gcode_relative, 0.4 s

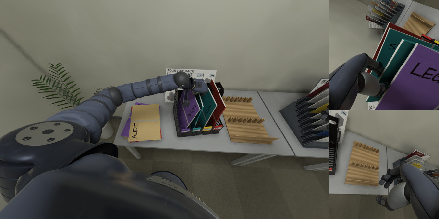R 513 -382 1247, -9 0 -100, 99 -5 -9, 22, tips 15 28 124, 23 65 125, 6 65 125, -10 40 66, -22 39 60. L 617 52 1082, 47 8 -88, -41 90 -13, 3, tips 11 -38 124, 24 -56 126, 8 -56 127, -10 -43 56, -22 -41 50. Base. Head 26 54. Camera 115 32 1564, 52 25 -81, 43 -90 0

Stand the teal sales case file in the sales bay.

T1 G91 G1 X0.0 Y0.0 Z0.0 A0.0 B0.0 C0.0 S22.0
T2 G91 G1 X0.0 Y-0.5 Z0.5 A0.0 B0.0 C0.0 S18.4
T2 M100 (thumb) 1.4 6.5 0.3
T2 M100 (index) 0.4 -5.3 -0.1
T2 M100 (middle) -2.0 -6.6 -1.3
T2 M100 (ring) 0.1 1.2 3.0
T2 M100 (little) -0.3 1.0 3.1
